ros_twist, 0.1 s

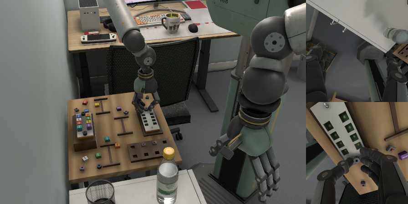R 304 -240 856, 0 0 -100, 65 -76 0, 14, tips 0 -17 145, 23 15 146, 0 15 147, -23 15 147. L 484 308 1095, 0 0 -100, 0 -100 0, 126, tips 0 76 145, 23 -74 147, 0 -74 147, -23 -74 147. Camera 935 525 1629, -53 -60 -60, -76 65 1

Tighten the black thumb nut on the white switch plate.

right_twist: {linear: {x: -0.004, y: 0.000, z: 0.003}, angular: {x: -0.03, y: -0.03, z: -1.42}}
right_gripper: {position: 0.000}
right_thumb: {thumb_x: 0.000, thumb_y: 0.042, thumb_z: -0.019}
right_index: {index_x: 0.000, index_y: -0.014, index_z: -0.009}
right_middle: {middle_x: 0.000, middle_y: -0.011, middle_z: -0.010}
right_ring: {ring_x: 0.000, ring_y: -0.013, ring_z: -0.010}
left_twist: {linear: {x: 0.000, y: 0.000, z: 0.000}, angular: {x: 0.00, y: 0.00, z: 0.00}}
left_gripper: {position: 0.126}
left_thumb: {thumb_x: 0.000, thumb_y: 0.000, thumb_z: 0.000}
left_index: {index_x: 0.000, index_y: 0.000, index_z: 0.000}
left_middle: {middle_x: 0.000, middle_y: 0.000, middle_z: 0.000}
left_ring: {ring_x: 0.000, ring_y: 0.000, ring_z: 0.000}
